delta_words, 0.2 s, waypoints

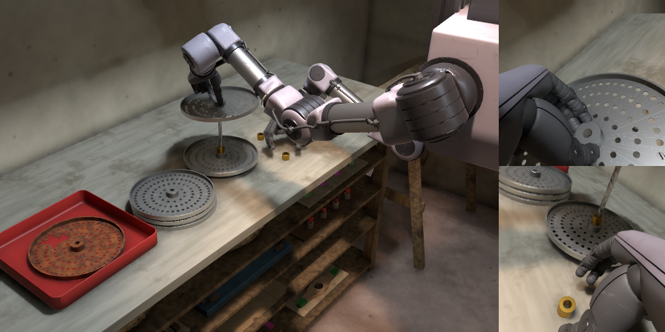R 101 825 1458, -1 95 -32, -100 -1 -1, 60, tips 15 9 124, 24 84 125, 5 84 125, -11 40 66, -27 38 59. L -90 663 1435, 27 96 12, 32 2 -95, 22, tips 15 -25 124, 22 -63 126, 5 -61 125, -12 -43 56, -28 -40 51. Base. Camera 866, 0 52 85, 100 1 0

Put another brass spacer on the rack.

R down 22 near 8 cw 1 close 25t500515500i499487500m500487500r500501499l500500500 L left 2 down 4 away 2 tipaway 0 close 14t504472491i499518494m500510496r500500500l501501502 B500500500
